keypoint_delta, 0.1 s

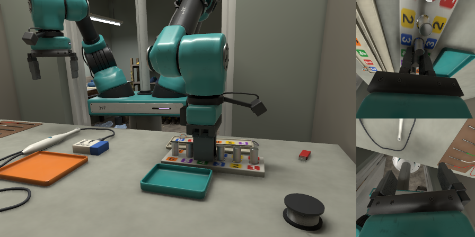R -357 45 725, 0 100 0, -98 0 -18, 94. L 51 192 470, 0 100 0, -30 0 -95, 19. Camera 217, -1 25 97, 100 2 0

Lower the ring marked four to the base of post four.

R500500500 L500500500495500485504500514
